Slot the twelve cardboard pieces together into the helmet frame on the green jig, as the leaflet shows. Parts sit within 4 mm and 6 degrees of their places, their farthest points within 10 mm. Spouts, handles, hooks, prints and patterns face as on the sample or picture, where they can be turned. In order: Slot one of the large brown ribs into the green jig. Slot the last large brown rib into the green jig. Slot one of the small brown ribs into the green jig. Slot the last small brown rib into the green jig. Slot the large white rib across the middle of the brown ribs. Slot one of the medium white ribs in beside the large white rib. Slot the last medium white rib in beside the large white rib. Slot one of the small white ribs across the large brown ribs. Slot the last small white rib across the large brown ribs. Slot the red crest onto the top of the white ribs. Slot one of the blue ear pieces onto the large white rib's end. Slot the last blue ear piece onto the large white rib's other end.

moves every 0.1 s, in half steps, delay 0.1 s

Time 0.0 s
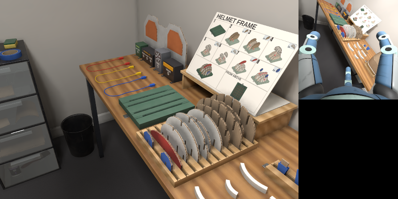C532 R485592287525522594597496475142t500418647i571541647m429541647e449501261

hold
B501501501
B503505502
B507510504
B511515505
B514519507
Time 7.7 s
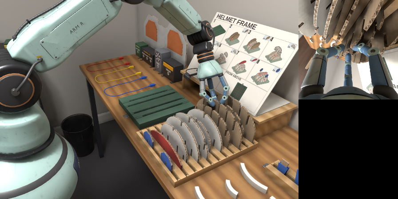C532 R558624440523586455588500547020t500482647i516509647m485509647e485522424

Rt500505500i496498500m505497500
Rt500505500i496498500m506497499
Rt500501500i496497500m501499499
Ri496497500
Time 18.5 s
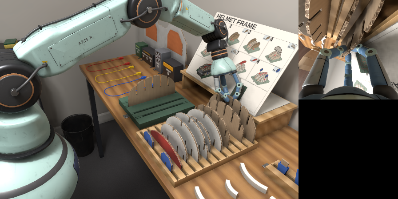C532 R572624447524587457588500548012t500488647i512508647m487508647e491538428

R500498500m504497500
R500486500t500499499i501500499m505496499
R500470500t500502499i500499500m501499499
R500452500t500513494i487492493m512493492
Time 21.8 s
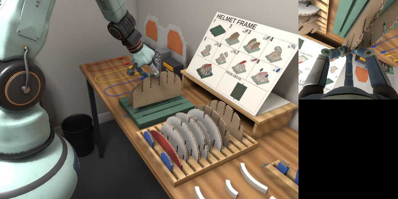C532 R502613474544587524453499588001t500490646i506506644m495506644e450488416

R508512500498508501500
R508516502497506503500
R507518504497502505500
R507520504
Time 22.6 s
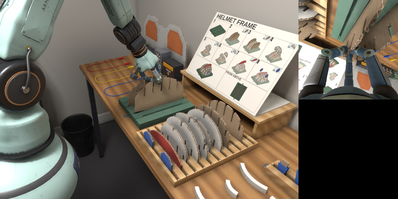C532 R505620475542588520457501590001t500490645i506506644m495506644e454493421

R491516496507500489500t500524484
R486520496507500489500
R486518496506500491500
R492512500503500495500
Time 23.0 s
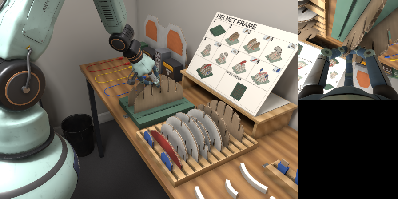C532 R503623473548585523457500590001t500490645i506506644m495506644e454494422

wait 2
R502502501
hold
Rt500519489i481487485m520486484
R501502502t500507497i493495496m507495496
R501502504t500499500i501500500m499500500
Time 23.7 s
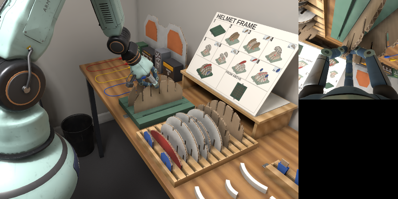C532 R502624473549584523457500590001t500490645i506506644m495506644e454494423

Rt500497500i503502500m497501500
Rt500495500i504502500m496502500
Rt500485500i513506501m486506501
Rt500483500i513506502m483507502
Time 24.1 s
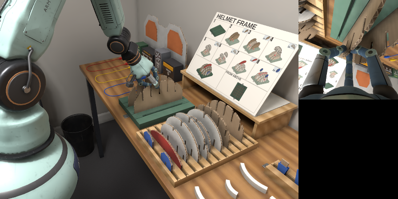C532 R503624474549584523457500590009t500486646i509508644m492508644e454494424

Rt500489500i512505502m487505502
R500498500m493502501
R500494500i504501501
R500486500
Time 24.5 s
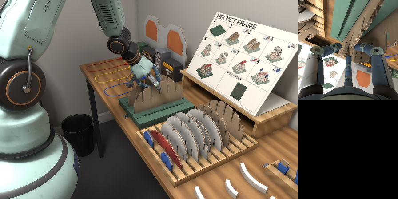C532 R503624474549584523457500590037t500472646i522513646m478514646e454494424

R498476499m499500500
R501468498
R507454496500504500500
R515444489497510503500
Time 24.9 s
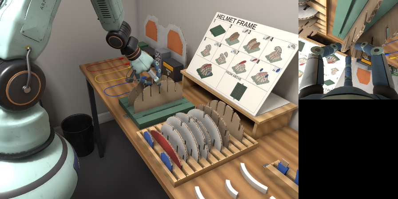C532 R503618473549584523457500590038t500472646i523514646m477514646e452491420

R534444480496522507500
R551452470495534511500
R563466463494542515500
R573478457495548519500
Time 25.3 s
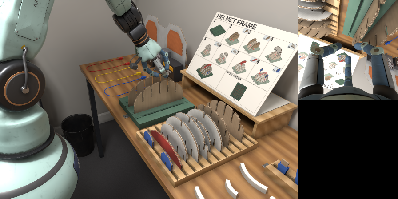C532 R513606467546588510479500598038t500472646i523514646m477514646e451487413

R578490454498552522500
R580498455501552521500
R582504455503552519500
R582508453503552519500
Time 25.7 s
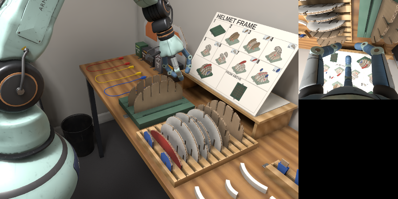C532 R529605458534594496514500599038t500472646i523514646m477514646e458491413

R581514453506552518500
R582518453508552517500
R583520451510552517500
R581524451512552516500
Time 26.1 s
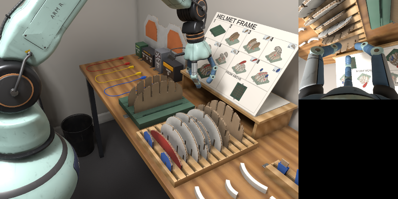C532 R546608448517598491551500586038t500472646i523514646m477514646e472500413

R579528452513550514500
R576532454513550514500
R564532459512542509500
R552532466511534507500
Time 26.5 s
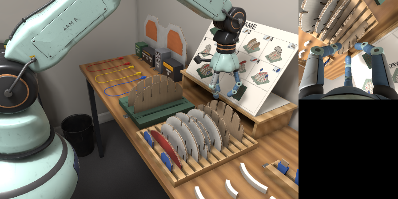C532 R563614438502600497579500561038t500472646i523514646m477514646e488514409

R535526478507522504500
R521526485504514501500
R510518494502508501500
hold
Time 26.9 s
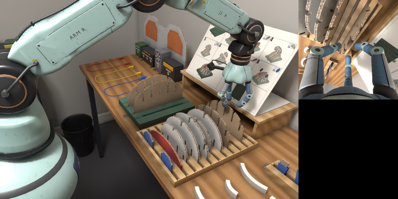C532 R570620434499600501588500548038t500472646i523514646m477514646e495523406

hold
R500502500i499499500
R502512501501500498500t500504500i496497500m504498500
R504520501
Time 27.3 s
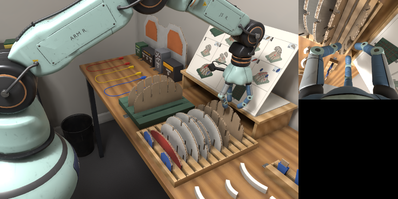C532 R570621434499600502588500547037t500473646i522513646m477513646e496524406

R502524501501500498500i496498500m504498500
R500524500t500504500i496498500m504498500
R500518500t500504500i496498500m504498500
R500510500i496498500m504497500
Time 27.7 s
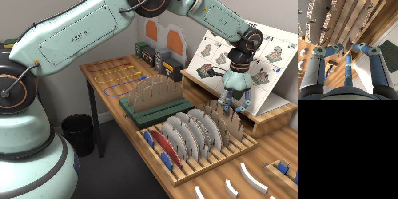C532 R570626434500600502588499547026t500478646i518510647m482511646e497526406

Rt500504500i496497500m504497500
R500502500t500504500i496497500m504497500
Ri496497500m504498500
Rt500504500i495498500m504498500
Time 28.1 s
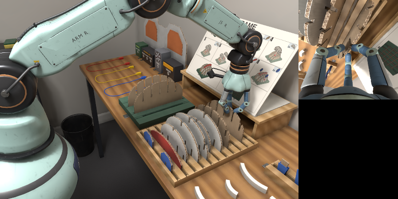C532 R570627434500600502588499547017t500482646i514508647m486508647e497527406

Rt500504501i495498500m504498500
Ri495498500m504497500
Rt500504500i495497500m504497500
R500498500t500500499i495497500m505497500
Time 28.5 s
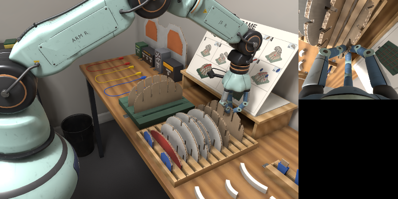C532 R571627434500600502588499547008t500486647i509506647m490506647e497527406

R500486500t500502499m501499499
R500470500t500512494i487492491m513493491
R500454500t500523487i477486480m523486481
R497442503500502500500t500529482i470481470m530482473
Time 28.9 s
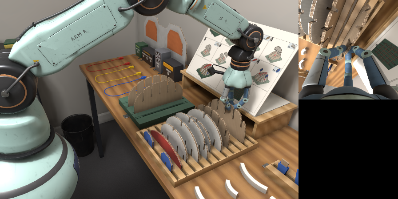C532 R571622434500600502588499547003t500487646i505504647m493505646e496525406

R492428516500510500500t500527483i472481472
R483416533500518500500
R475420549498528499500
R467428564498534499500
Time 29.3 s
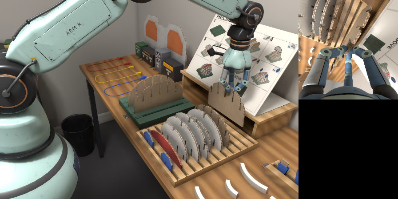C532 R568606439501600502592499538001t500489646i504504646m494504645e492518406

R459438568500538500500
R454446566500542500500
R446454564500544500500
R440456565500544500500
